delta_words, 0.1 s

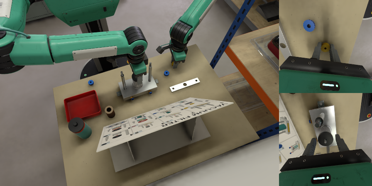R -29 635 409, 0 100 0, -34 0 94, 60. L 158 728 539, 1 100 -1, -18 1 98, 26. Base. Camera 745, -3 89 45, 100 3 0

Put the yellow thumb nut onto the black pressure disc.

R up 6 L right 0 close 26 B500500500
